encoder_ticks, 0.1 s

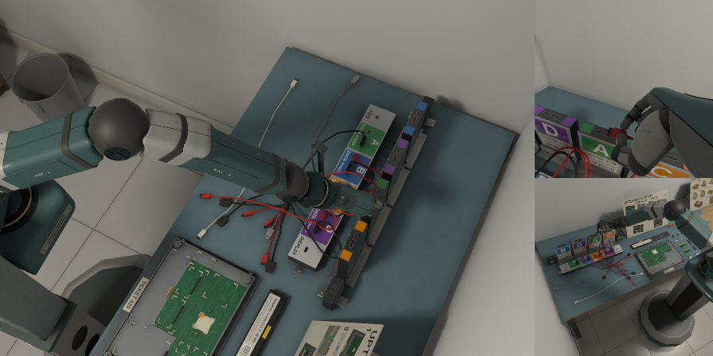R joints 65 59 79 -5 45, 401 -657 191, 51 -9 -86, -16 -99 1, 3, tips 16 33 107, 18 57 109, 6 45 63. Torso joints 768. Base. Camera -166 -761 1431, 38 23 -89, 39 -92 -7
2790,2716,2942,1996,2556,3,16,33,107,18,57,109,6,45,63,768,0,0,2048

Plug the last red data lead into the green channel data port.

2759,2779,2770,2132,2504,0,17,46,100,21,43,101,6,45,63,768,0,0,2048
